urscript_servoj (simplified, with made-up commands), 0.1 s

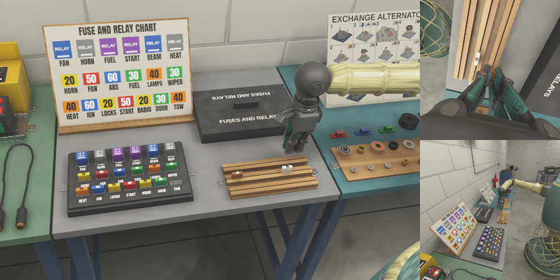R joints 99 64 86 123 95 91 -5, 603 -283 886, 0 0 -100, 90 -43 0, 7. Torso joints 518. Base. Camera 109 450 1747, 53 -46 -71, -60 -79 6
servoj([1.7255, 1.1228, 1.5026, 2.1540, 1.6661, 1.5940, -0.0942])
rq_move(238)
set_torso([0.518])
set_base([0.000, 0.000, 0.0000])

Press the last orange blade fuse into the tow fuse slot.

servoj([1.7311, 1.0013, 1.5201, 2.1088, 1.6901, 1.6002, -0.0170])
rq_move(255)
set_torso([0.516])
set_base([0.000, 0.000, -0.0002])
